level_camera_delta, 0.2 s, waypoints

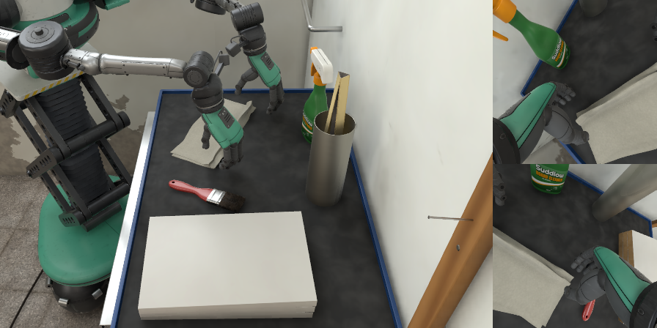R -65 716 808, -35 93 14, 86 38 -35, 40, tips 15 19 124, 21 75 126, 4 75 125, -13 75 121, -28 77 109. L 21 717 1011, -34 93 14, -86 -37 36, 80, tips 15 -2 124, 21 -99 124, 4 -96 125, -12 -93 122, -27 -91 109. Camera 761, 0 68 73, 100 0 0

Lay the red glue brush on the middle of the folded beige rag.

R490470490500499500501t500500500i500501500m500500500r500500500l500499500 L500480490500499501495t500499500i500506501m500504500r500500500l499498499
